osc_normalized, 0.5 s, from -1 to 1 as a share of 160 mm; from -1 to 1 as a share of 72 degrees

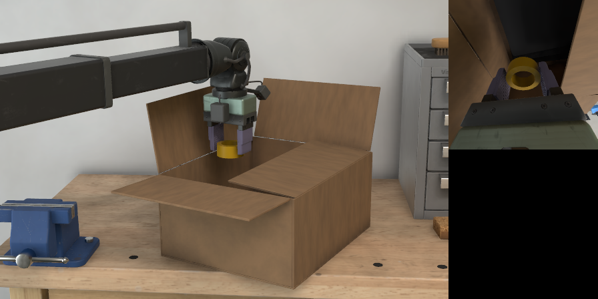R 791 -442 208, 0 0 -100, -44 -90 0, 55. Camera -601 -600 569, 96 12 -26, 12 -99 -2

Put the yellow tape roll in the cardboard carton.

[0.000, 0.000, -0.302, 0.000, 0.000, 0.000, 0.05]
